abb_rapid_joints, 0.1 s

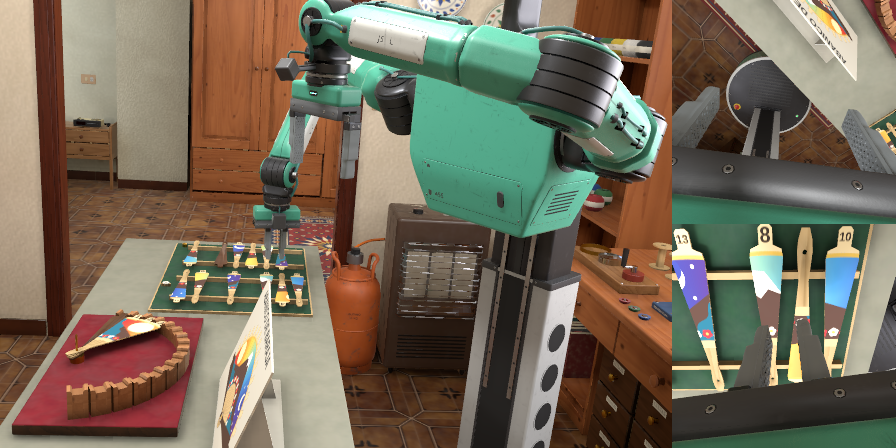R joints 56 114 -111 128 -116 42 141, 169 -536 101, 0 0 -100, -89 46 0, 23. L joints 106 17 -86 99 107 -97 83, 498 -8 460, 0 0 -100, 0 -100 0, 110. Torso joints 752. Base. Camera 1213 806 672, -65 -70 -27, -74 66 7
T_ROB_R: MoveAbsJ [56.0,113.6,-110.5,128.4,-116.2,42.2,141.0], vmax, fine, tool0;
T_ROB_R: g_MoveTo 22.6;
T_ROB_L: MoveAbsJ [105.8,16.9,-85.6,98.8,106.6,-96.6,83.5], vmax, fine, tool0;
T_ROB_L: g_MoveTo 110.0;
Set_torso [751.8];
Set_base [0.0,0.0,0.0];

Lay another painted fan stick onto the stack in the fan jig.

T_ROB_R: MoveAbsJ [56.8,114.1,-117.4,126.1,-119.4,37.1,148.2], vmax, fine, tool0;
T_ROB_L: MoveAbsJ [105.7,16.8,-85.7,98.6,106.6,-96.6,83.3], vmax, fine, tool0;
